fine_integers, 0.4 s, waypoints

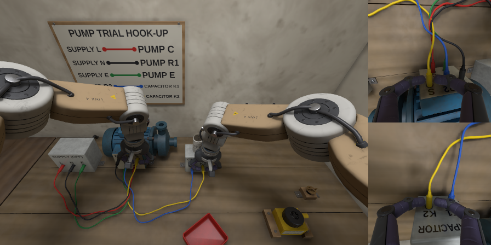R 484 -75 819, 11 8 -99, 1 100 8, 15, tips 0 -16 129, 0 15 131. L 482 181 869, 12 17 -98, -1 99 17, 15, tips 0 16 129, 0 -15 130. Base. Head 0 40. Camera 104 0 1392, 76 0 -65, 0 -100 0
48425,-7531,81928,241,30252,1225,1469,0,-1602,12942,0,1527,13060,48242,18086,86903,56,30129,2562,1464,0,1590,12906,0,-1534,12999,0,0,0,-15,6994

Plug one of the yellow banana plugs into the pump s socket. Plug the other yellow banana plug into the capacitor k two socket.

47120,-8124,86002,243,30252,1154,2545,0,-2155,13040,0,2103,13059,46994,18279,90674,50,30131,2493,2545,0,2139,12964,0,-2111,13030,18,0,-1,-12,6995
